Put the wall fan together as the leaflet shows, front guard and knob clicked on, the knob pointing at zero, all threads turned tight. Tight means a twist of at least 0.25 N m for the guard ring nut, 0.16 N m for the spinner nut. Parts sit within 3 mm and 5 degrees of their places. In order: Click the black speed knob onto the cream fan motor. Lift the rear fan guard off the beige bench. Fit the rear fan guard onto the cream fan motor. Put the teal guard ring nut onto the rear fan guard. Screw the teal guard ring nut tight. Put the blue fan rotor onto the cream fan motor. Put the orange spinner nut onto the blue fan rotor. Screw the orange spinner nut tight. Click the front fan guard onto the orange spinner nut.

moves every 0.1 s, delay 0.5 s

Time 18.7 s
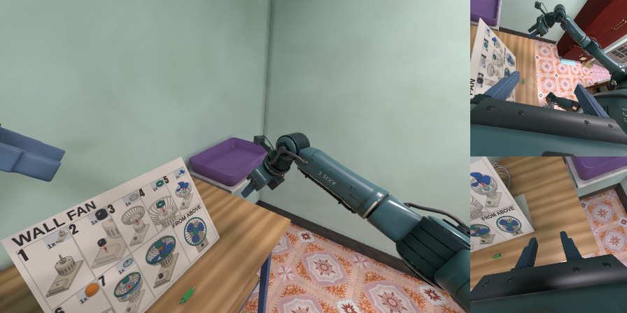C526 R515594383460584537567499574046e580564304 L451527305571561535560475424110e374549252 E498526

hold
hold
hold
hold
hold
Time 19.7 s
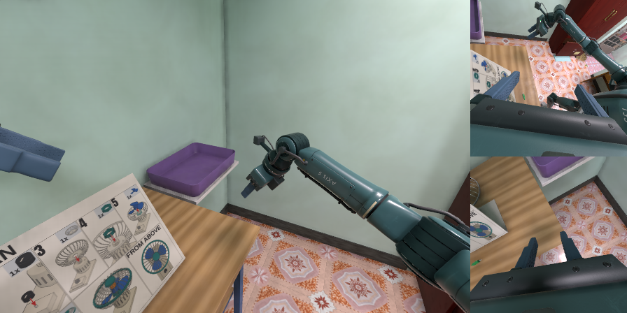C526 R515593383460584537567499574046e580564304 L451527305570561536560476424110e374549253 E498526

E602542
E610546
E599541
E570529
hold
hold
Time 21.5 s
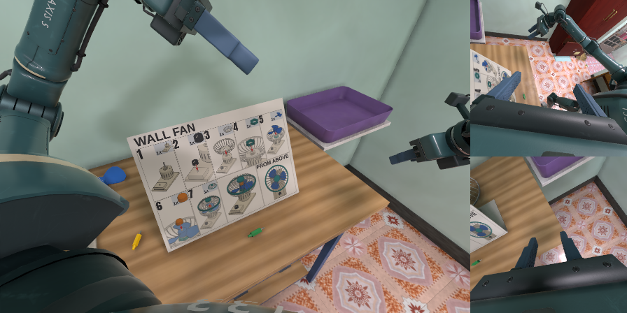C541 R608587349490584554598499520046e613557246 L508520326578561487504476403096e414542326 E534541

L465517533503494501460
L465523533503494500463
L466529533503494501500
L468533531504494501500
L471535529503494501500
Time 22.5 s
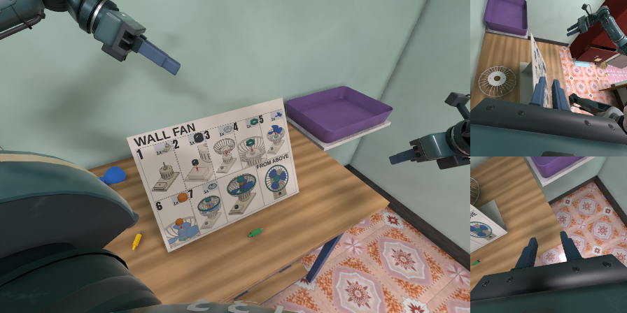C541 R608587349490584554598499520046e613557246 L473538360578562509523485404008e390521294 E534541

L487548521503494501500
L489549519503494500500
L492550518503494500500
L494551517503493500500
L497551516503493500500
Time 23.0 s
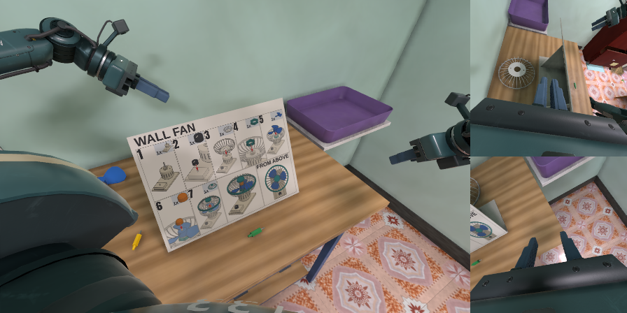C541 R608587349490584554598499520046e613557246 L460561375576561521534490406008e390523295 E534541

L499551515503494500500
L502552513503494500500
L504550512503494500500
L505546511503495500500
L504536508502496500500
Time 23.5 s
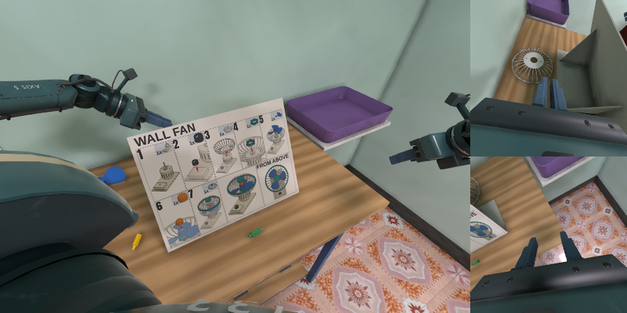C541 R608587349490584554598499520046e613557246 L456588385573560533545495411008e393530302 E534541

L503524505502497501500
L502512502
L501504500500499500500
hold
hold
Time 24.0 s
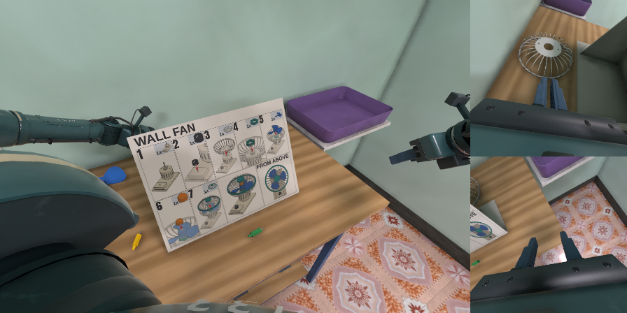C541 R608587349490584554598499520046e613557246 L457615392569558543553499415008e399540312 E534541

L504501503
L510503507
L517508512
L520511514
L520512513
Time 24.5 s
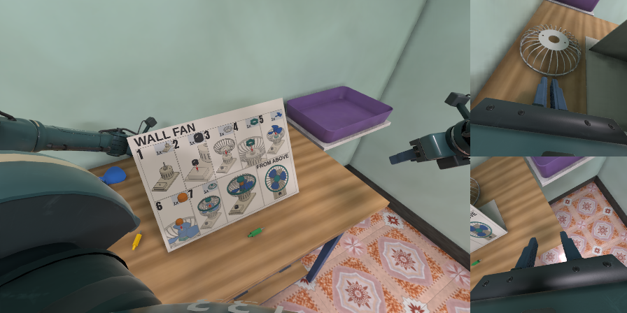C541 R608587349490584554598499520046e613557246 L458620393568558545555500417008e400542313 E534541

L516511511
L511509508
L506505505
L503502502e503499502
Le501499501
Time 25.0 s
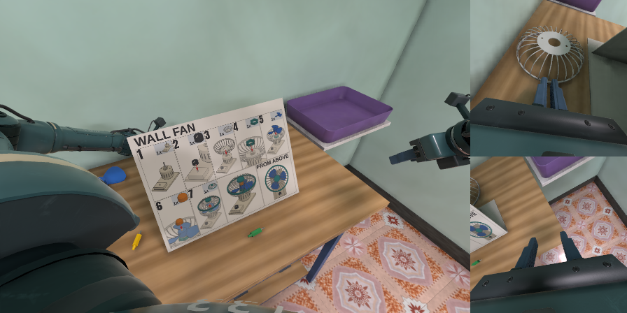C541 R608587349490584554598499520046e613557246 L465623398568558545555500417008e406548318 E534541

hold
hold
hold
hold
L499500500
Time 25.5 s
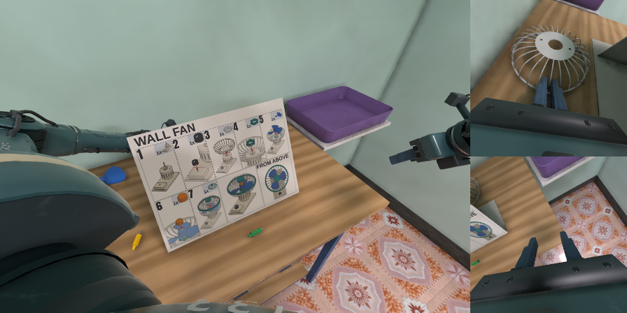C541 R608587349490584554598499520046e613557246 L469627401568557545555500417008e410551321 E534541

L499500499
hold
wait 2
L500500500500499500492
hold
hold
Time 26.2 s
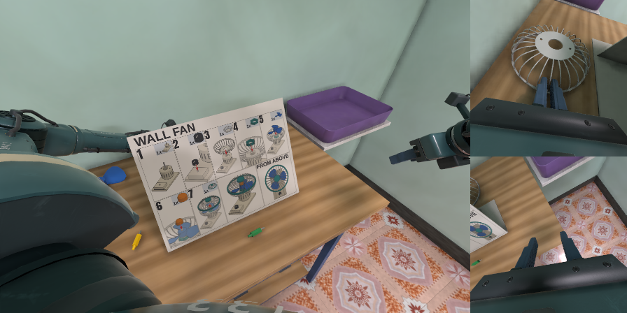C541 R608587349490584554598499520046e613557246 L469627401568558545555500417008e409551321 E534541

L500500500
hold
hold
R495495500501498502494 L499494499
R488487500503495506500 L497486497
R480477499505491510500 L494474495
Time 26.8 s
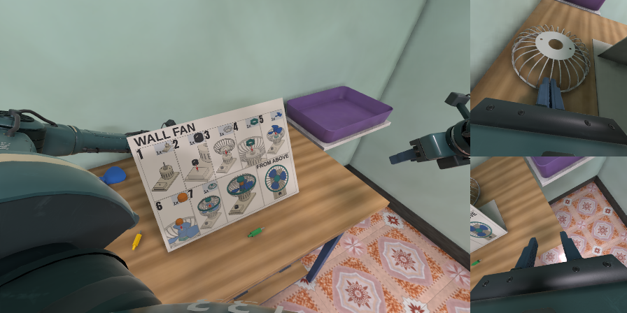C541 R608587349490584554598499520046e613557246 L469627401568558546556500417002e409551320 E534541

R472469499507487513500 L492465492499500499500
R463459499509484517500 L490455490497499497500
R457451498511482521500 L489447487495498496500
R454447497512480522500 L489443485491498494500
R453447497513480523500 L489441485487497491500
R452449499513481523500 L490441484484495490500
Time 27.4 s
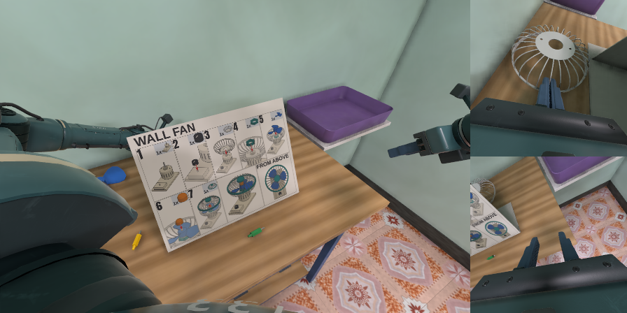C541 R597575349467575557592513536040e613557246 L466614398568558545556498417002e404544317 E534541

R452453500513482523500 L491440483482494489500
R457460500512485520500 L492440482480495488500e490493482
R464469501510488516500 L493441481479495488500
R474479502508492511500 L495440480479495488500
R483487502505495508500 L497440479478495489500
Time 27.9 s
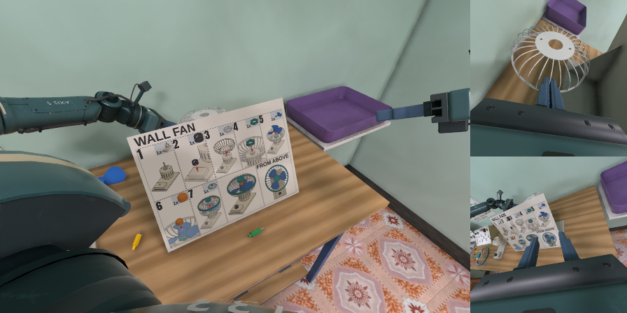C541 R574550348426543551566533567040e608558251 L461586390573557539559477423002e393533303 E534541

R492494501 L501441477478495490500
L504443475478495490500
R500500500500500500500 L509445473477496490500
L515448471477496491500
L524455468477496493500
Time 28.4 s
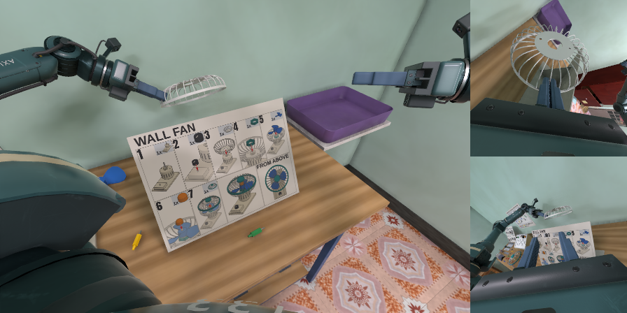C541 R557535348409513539541535584040e598559259 L457554379581553525558439446002e389529295 E534541

L531461466477496494500
L538470466476497494500
L544478466476497494500e505504512
L549487467476497495500
L552492468476497496500
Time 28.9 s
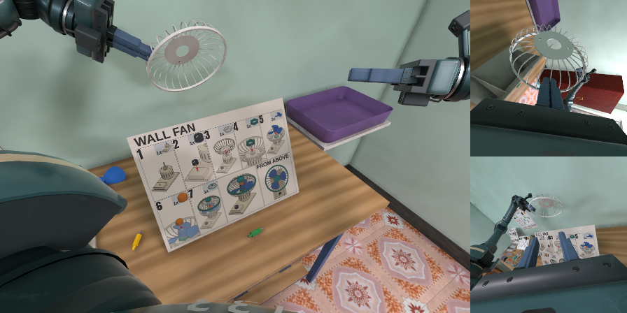C541 R556534348408512538540535585040e598559259 L466524362587548509549414487002e389526294 E534541

L554498471476498497500
L553502473477498497500
L546504478480498498500
L537504482484499498500
R500500499 L526503488489499499500
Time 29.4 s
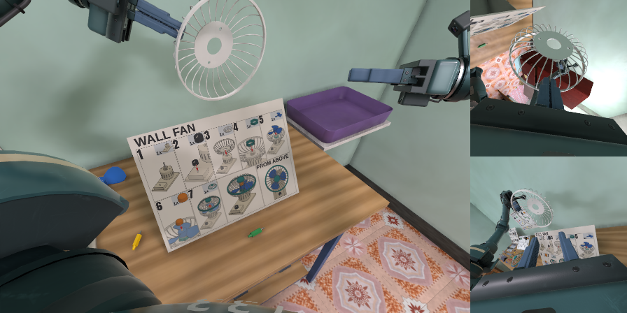C541 R556534348408512538540535584040e598559260 L491515343591541494541414529002e393528301 E534541

L517502492493499499500
L508501496496500499500
hold
L500500500500500500500
hold
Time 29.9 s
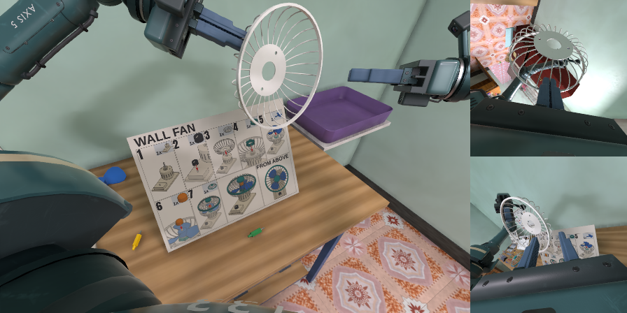C541 R556534348408512538540535584040e598560259 L511517334592536484538425554002e402536315 E534541

hold
R496502501
R490504503500500501500
R483506505500501502500
R478508506499502502500
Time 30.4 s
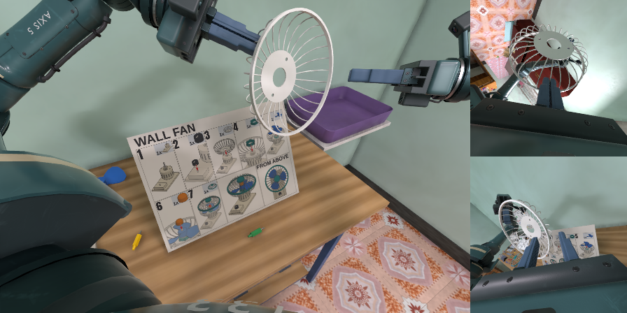C541 R556534348408512538540535584040e598560259 L513517333592535483538427557002e403537317 E534541

R475508507
R475507508500501501500
R478505509e486506505
R482503508
R489501505
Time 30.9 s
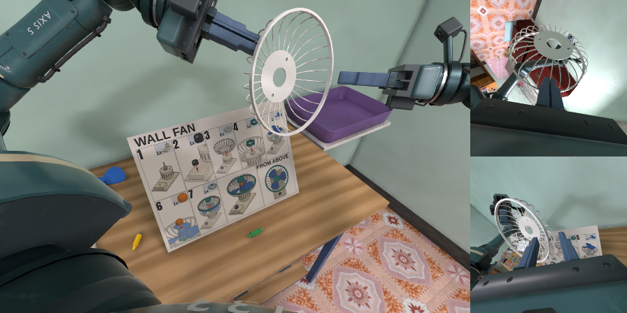C541 R549537350409510540541537584040e595563260 L513517333592535483538427557002e403537317 E534541

R494500503
hold
hold
R500500500
hold
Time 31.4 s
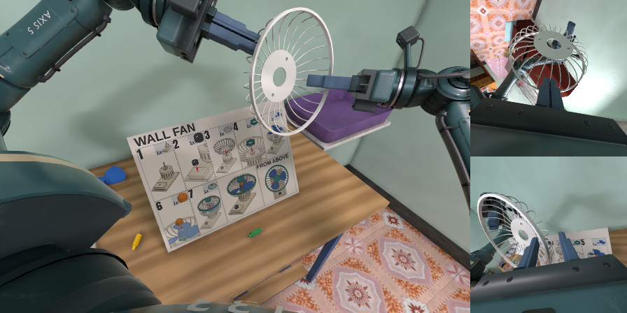C541 R539539354409509540541537583040e589564263 L513517333592535483538427557002e404537317 E534541

R500500500500501500460
hold
hold
hold
hold
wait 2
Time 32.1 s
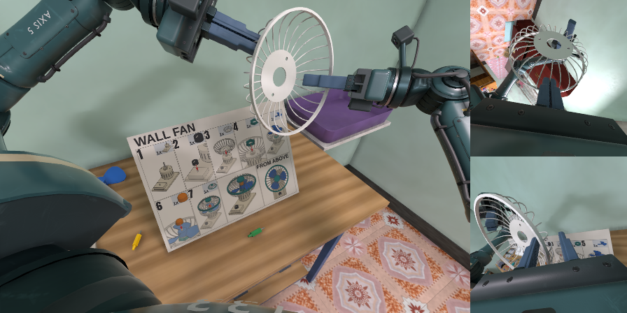C541 R538539354409509541542537583031e589564263 L513517333592535483538427557002e404537317 E534541

hold
L501500501500500500510
L501500501500500500508
hold
hold
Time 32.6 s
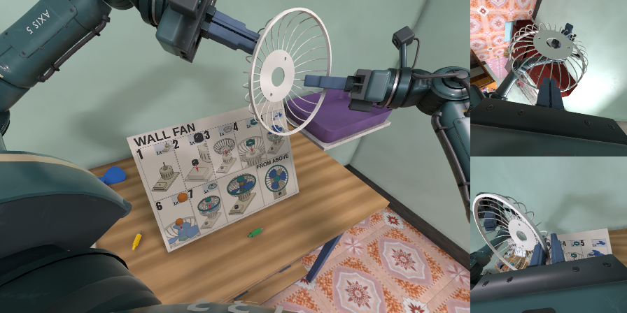C541 R538539354410510542542537583010e589565263 L513517333592535484538427557002e403537317 E534541

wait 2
L496499500
L491498501
L485496503502500500500
L478496505504500501500
L469500509508500503500
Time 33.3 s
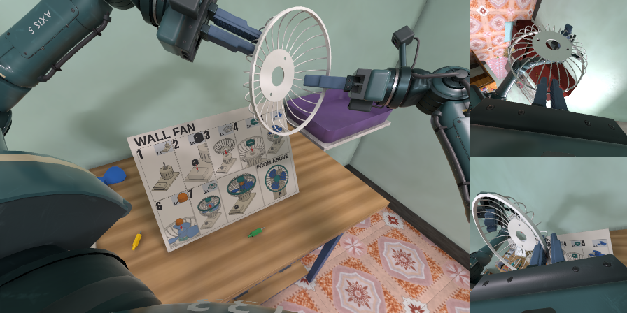C541 R538539354409510541542537583010e589564263 L513517333592535484538427557009e404537317 E534541

L463504512513499506500
L458511514518499509500
L456518517523500511500e482484465
L456524519526501513500e485489467
R500500500 L456528520527501515500
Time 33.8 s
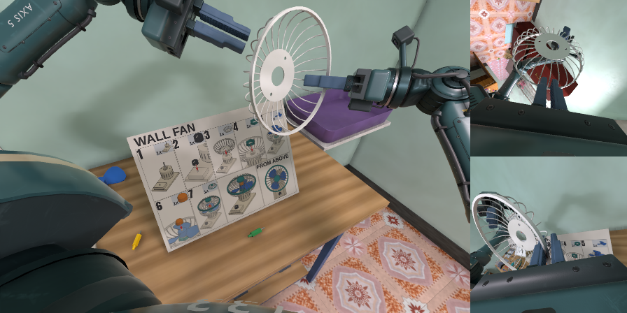C541 R538539354409509541542537583010e589564263 L505516335592537485539425554009e397532309 E534541

L457531520526502517500
L458533520525503518500
L459535520525504520500
L460536520524504521500
L461536520523505522500
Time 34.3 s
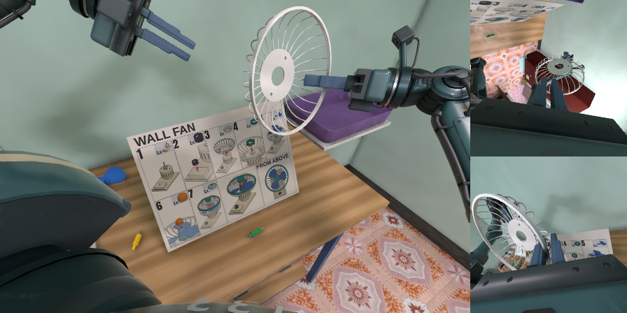C541 R538539354409510541542537583010e589564263 L482525344583556505554419522009e388524290 E534541

L462537520521506523500e498497485
L462536520519506524500e498499488
L463534519517506523500e500494490
L467529516514505521500e500493491
L473523512511504518500
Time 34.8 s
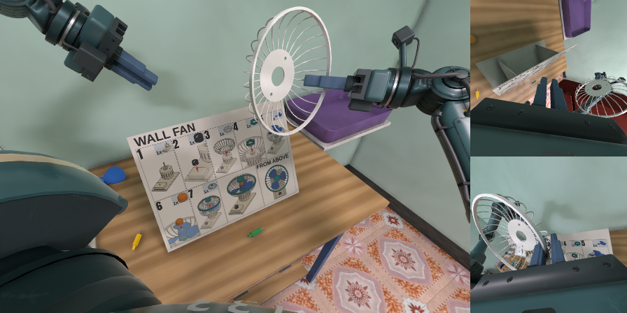C541 R538539354409510541542537583010e589564263 L459543355560574531580442483009e385520277 E534541

L481516509508503513500
L488510506505502508500
L494504503502501504500
hold
L500500500
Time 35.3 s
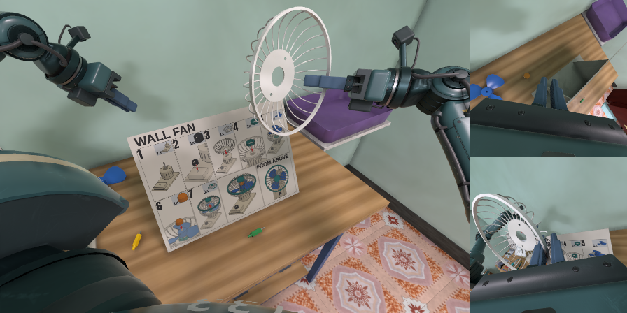C541 R538539354409510541542537583010e589565263 L440561365532580551591488462009e385518272 E534541

hold
B499500501
B495503504
B487509511
B477516519
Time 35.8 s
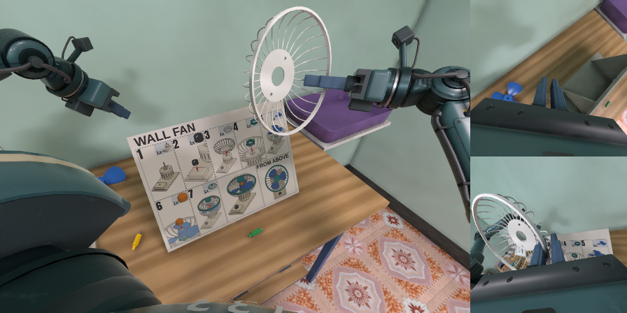C541 R538539354409510541542537583010e589564263 L436565367525580555591500459009e385517272 E534541

B468522527
B460526533
B455529538
B451531541
B450532542
B450532541
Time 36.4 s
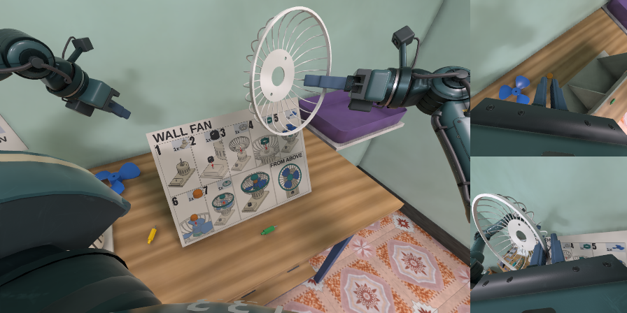C541 R538539354409509541542537583010e589564263 L435565367525580555591500459009e385517272 E534541

B453531539
B457528536
B463524532
B470519526
B479513518
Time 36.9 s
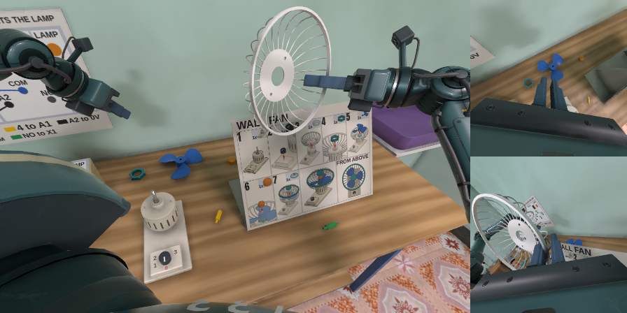C541 R538539354409510541542537583010e593564263 L436565367525580555591500459009e389517274 E534541

B489508509
hold
hold
hold
hold
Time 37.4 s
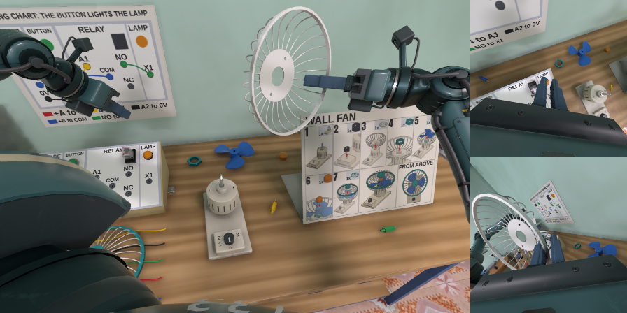C541 R538539354409510541542537583010e590565263 L436565367526579555591499459009e386517272 E534541

hold
L500500500
hold
hold
R498503498497501499500
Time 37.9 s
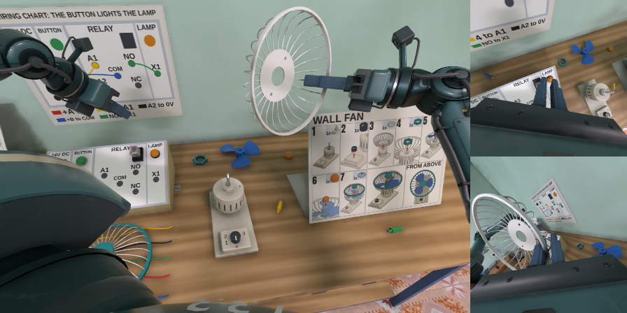C541 R538539354409509541542537583010e589565263 L436565367525580555591500459009e385517272 E534541

R495508497492502499500
R492513494487504499500
R489517491482507498500
R485522488477509497500
R482526486473511497500
R480528485471513497500
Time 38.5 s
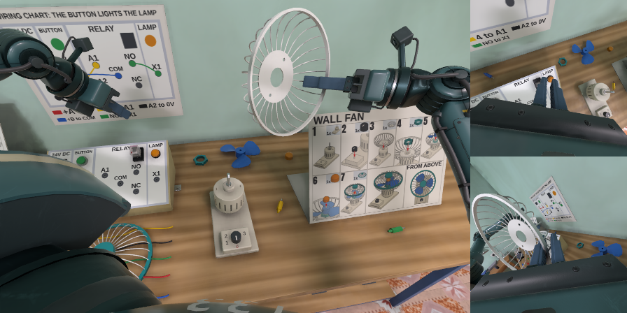C541 R537541353410513542543541580010e590565262 L436565367525580555591500459009e385517272 E534541

R480528485471515497500e507496497
R481528484472517498500e503496500
R481529484473519498500e500495502
R482529484474520498500e497495505
R482529484475521498500e493496507
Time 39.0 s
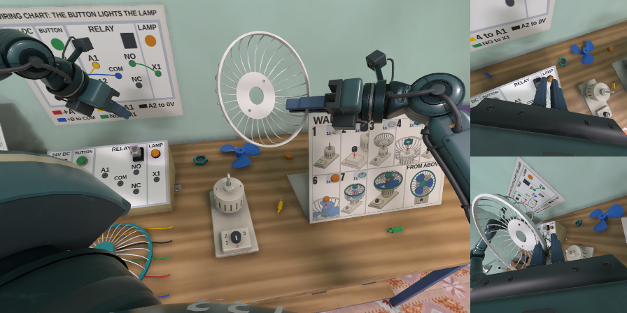C541 R529553347421537548559566546010e596566258 L436565367525580555591500459009e385517272 E534541

R483530485477523498500e489497509
R484530486478525497500e485499510
R486531486480526497500
R487530487482525497500
R490527489485522497500
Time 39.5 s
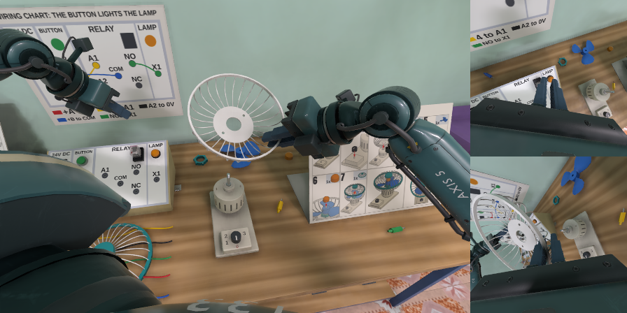C541 R518571337444568548568570480010e595564259 L436565367525580555591500459009e385517272 E534541

R492522491488519498500
R494516493492514499500
R497510496495509499500
R499505498
hold
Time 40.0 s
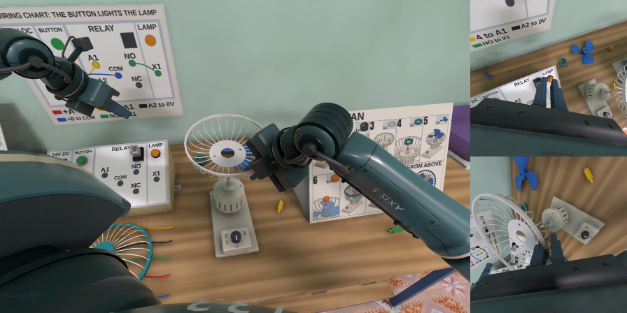C541 R511587331470585543551552432010e586564265 L436565367525580555591500459009e385517272 E534541

hold
hold
R499502500
R499506500
R499512500
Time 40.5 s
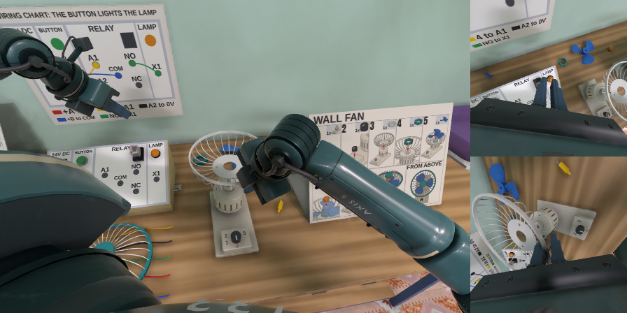C541 R510590329476588540544547423010e582565266 L436565367525580555591500459009e385517272 E534541

R499516500501501499500
R498519499
R498519499
R500517500
R500515500
R500510500
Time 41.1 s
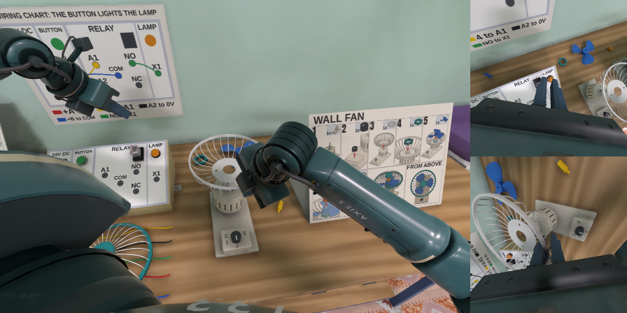C541 R509596329477588541543547423010e581567265 L436565367525580555591500459009e385517272 E534541

R500506500
R500503500
hold
hold
R500500499
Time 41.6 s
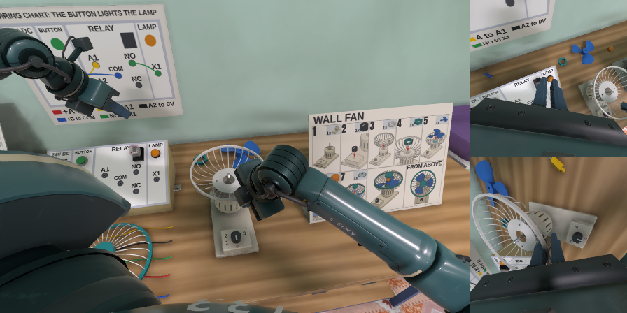C541 R509604329477588541543547423010e581571263 L436565367525580555591500459009e385517272 E534541

R500501499500499499500
R499502499
R499503499
R500504499
R500504500
R500504500
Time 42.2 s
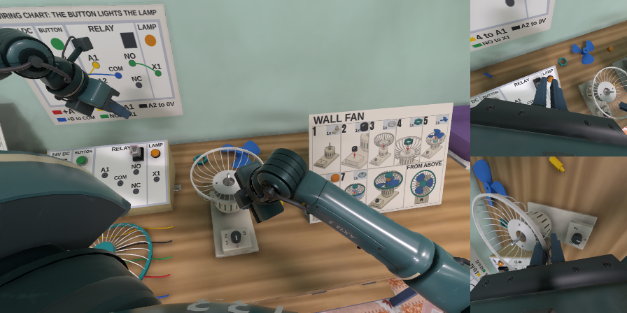C541 R509605329477588541544547423010e581572263 L436565367525580555591500459009e385517272 E534541

R500504500
R500505500
R500505500
R500504500
R500504500
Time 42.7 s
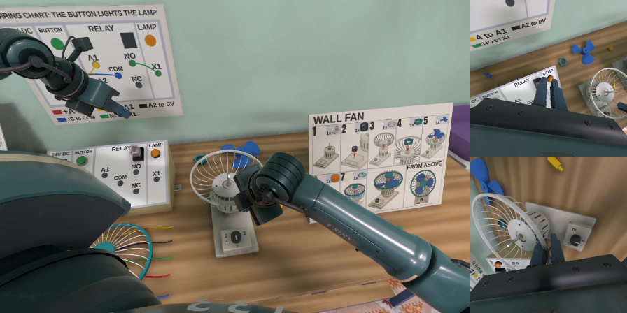C541 R509607328478589541545546423010e581573262 L436565367525580555591500459009e385517272 E534541

R501505500
R501504500
R500503500
R500503500
hold
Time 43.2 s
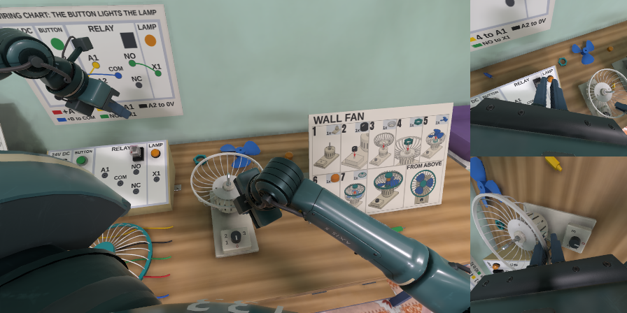C541 R509610328477589541545546424010e581574262 L436565367525580555591500459009e385517272 E534541

hold
R500500500500500500500
hold
hold
hold
R500500500500500500526
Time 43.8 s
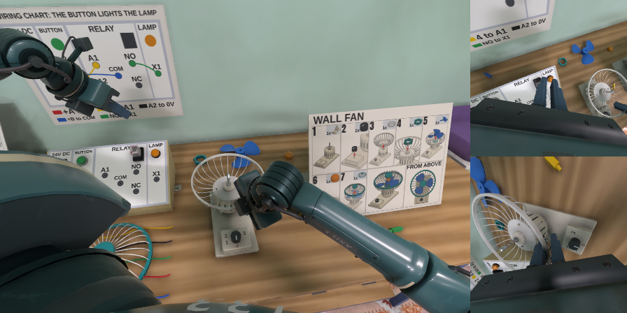C541 R509611328477588542544548424010e581574261 L436565367525580555591500459009e385517272 E534541

hold
hold
hold
hold
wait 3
R501496498499500500500
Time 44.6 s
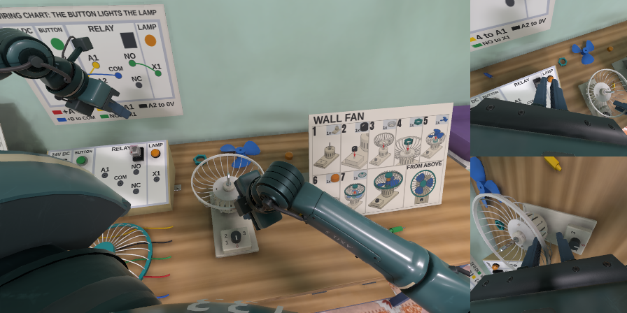C541 R509611328477588542544548424036e581574261 L436565367525580555591500459009e385517272 E534541

R504491495
R509483491500500499500
R514476487500500497500
R525473486501498494500
R535474485502497492500 L500501500500500500540
R544477486503497490500 L503504502499502502540
R550479487503496488500 L507508505499504504540
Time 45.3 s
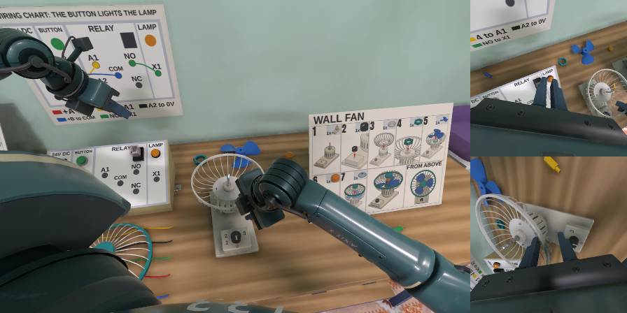C541 R511606326477588541545547424036e583573261 L436565367525580555591500459009e385517272 E534541

R553483488502496487500 L511513509498508507540
R555485488502496486500 L515518512496511510536
R556487489502496486500 L518521515495513511500
R556489490502496487500 L520522516495514511500
R556492491501496487500 L520522516496514511500
